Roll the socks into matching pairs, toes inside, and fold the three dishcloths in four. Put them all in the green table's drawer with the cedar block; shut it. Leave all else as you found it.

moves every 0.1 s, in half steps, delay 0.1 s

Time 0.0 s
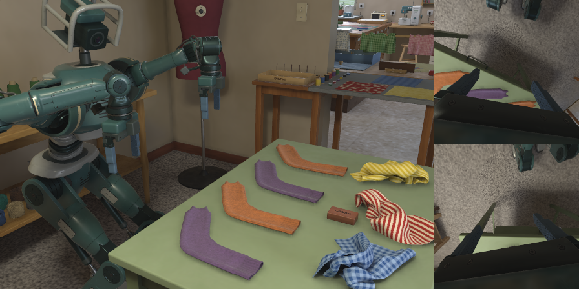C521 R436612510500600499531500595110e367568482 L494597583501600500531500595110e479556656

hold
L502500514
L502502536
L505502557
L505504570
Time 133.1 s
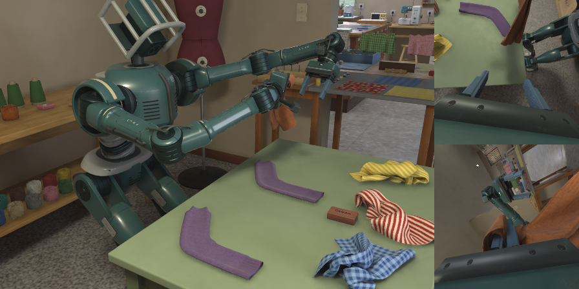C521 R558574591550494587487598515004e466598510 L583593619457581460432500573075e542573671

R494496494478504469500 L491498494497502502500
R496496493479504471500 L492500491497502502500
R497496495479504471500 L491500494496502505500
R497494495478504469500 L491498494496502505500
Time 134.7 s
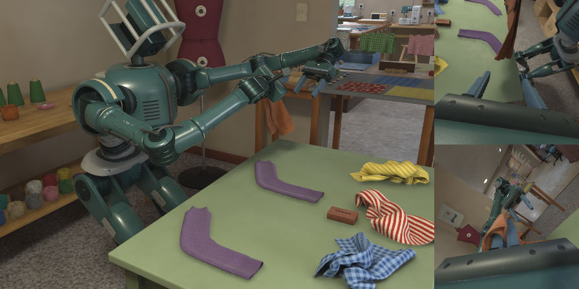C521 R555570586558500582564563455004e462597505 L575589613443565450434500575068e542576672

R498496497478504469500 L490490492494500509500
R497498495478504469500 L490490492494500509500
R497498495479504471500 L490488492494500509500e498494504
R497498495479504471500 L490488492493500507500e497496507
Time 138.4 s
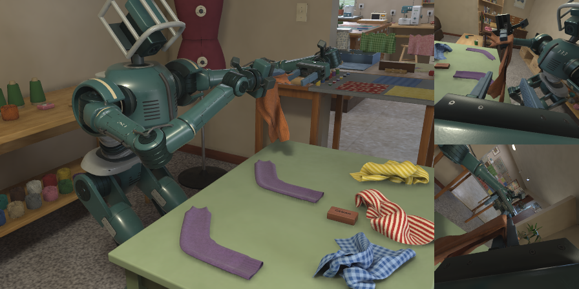C521 R551565581571501571518403483004e457597500 L564575599427525436434500575059e543582673

R499498498474502474500 L495496489496500505500
R497496499474502474500 L494494490496500505500
R497498499474500474500 L494494490
R498498497474500474500 L495496489498500504500
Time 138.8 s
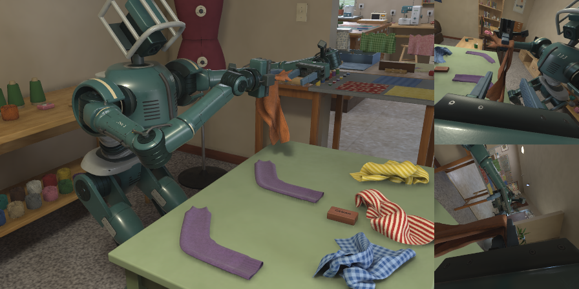C521 R550565580571501570499400502004e457596500 L562574597426521436434500575059e543583672

R499498498474502474500 L497494488496500505500
R499496498474502474500 L495494489495500503500
R497498499474502474500 L496494491495500503500
R498498497474500474500 L496496491496500505500
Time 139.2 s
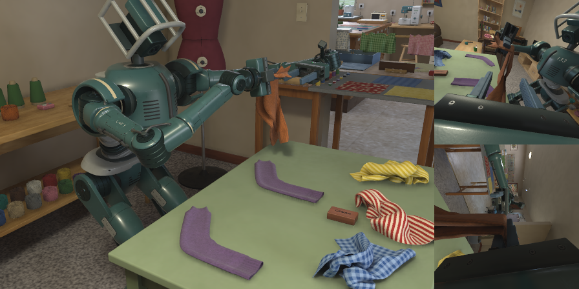C521 R550564580572500569481404521004e456595499 L561573595426517435434500575059e543584672

R498498497474500474500 L496496491
R499498498474502474500 L495494492498500504500
R497498499474502474500 L495494492496500505500
R499498498474502474500 L496496491496500505500
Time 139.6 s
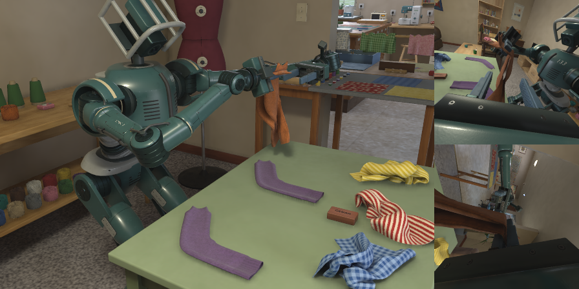C521 R549564580573500568464415539004e456595498 L560571593425513435434500575059e543585671

R499498498474502474500 L496496491497498502500
R498498501472500475500 L496496491497498502500
R498498501472500475500 L497496492496500505500
R499500498474502474500 L496496491496500505500
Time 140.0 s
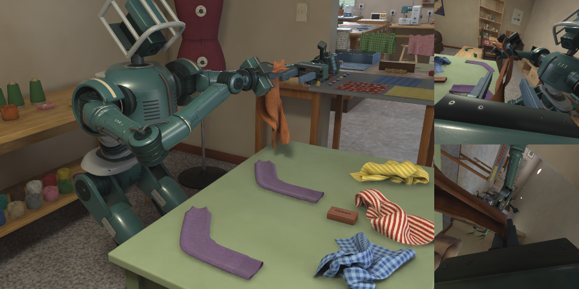C521 R549564579573500568450432554004e455593498 L560571591426510434434500575059e543586671

R499500498474502474500 L496496491496500505500
R499498498474502474500 L496496493
R499498498472502475500 L498496494498500504500
R499500498472502475500 L497496492496500505500
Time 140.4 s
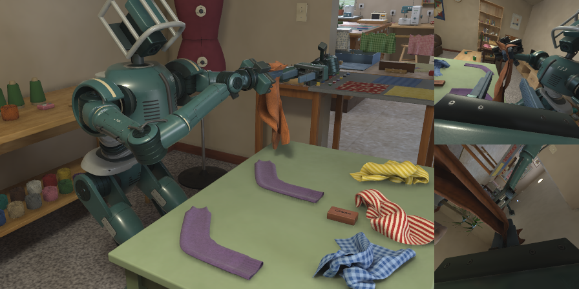C521 R549563579574499567440455566004e454592497 L559570589425506434434500575059e543586670

R500498500474502474500 L496496493496500505500
R500498500474502474500 L497496495495500503500
R500498500473502477500 L498496494497500502500
R500498500473502477500 L498498494498500504500
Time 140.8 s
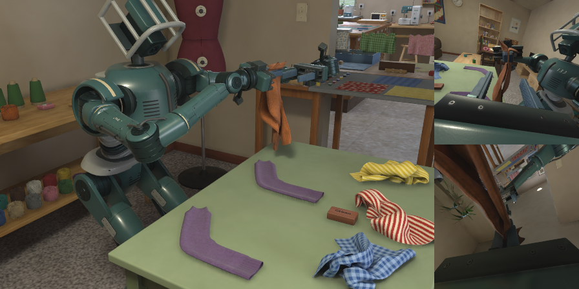C521 R549563579575498566435480573004e454590496 L558569588425502434434500575059e543587670

R500500500483500485500 L498498497
hold
R500500500
hold
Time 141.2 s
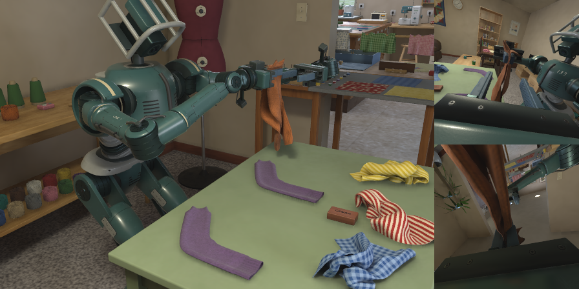C521 R549563579575498566434493575004e454589496 L558569587425500434434500575059e543588670

hold
hold
hold
E502498
